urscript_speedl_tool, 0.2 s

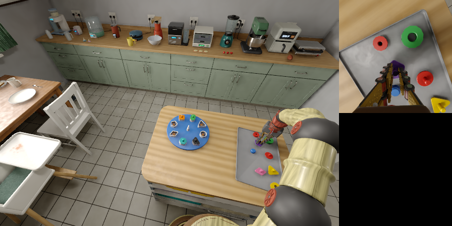R 633 862 492, 0 100 1, 74 1 -67, 14. Base. Camera 916, 0 75 66, 100 0 0

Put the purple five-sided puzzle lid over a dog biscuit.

speedl(in_tool([-0.032, -0.061, -0.181, 0.00, 0.00, 0.00]), a=5)
rq_move(239)
set_base([0.000, 0.000, 0.00])
